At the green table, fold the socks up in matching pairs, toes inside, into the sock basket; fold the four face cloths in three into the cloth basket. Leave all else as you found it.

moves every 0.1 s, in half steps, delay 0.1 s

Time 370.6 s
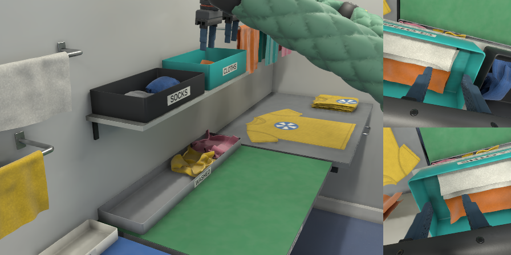C520 R537554636494600504452500412050e660533663 L513554592494600504452500412050e525500462

R494498500504500502493
R473502510515502509500
R453506516523502512500
R443508519525504514493
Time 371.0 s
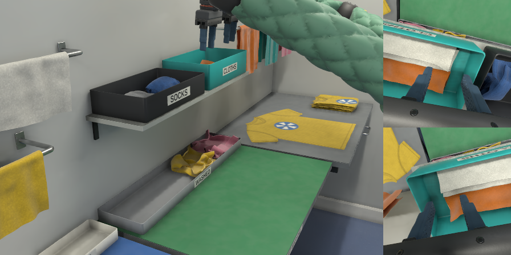C520 R535555638491599508451503413043e658532662 L513554592494600504452500412050e525500462

R443508521525504516500
R446508523527504516493e465498487
R451514520525502514500e465500487
R463534515517502509493e471514492
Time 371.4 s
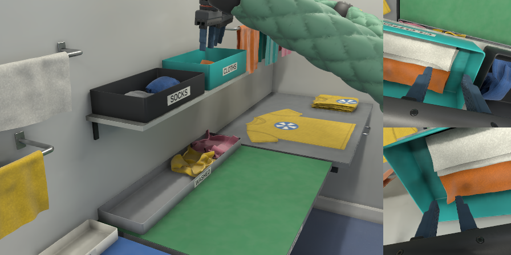C520 R523557643482595526448513416029e653531660 L513554592494600504452500412050e525500462

R473554512510502505500
R475562512508502503493
R479556510
R489546507502500502494
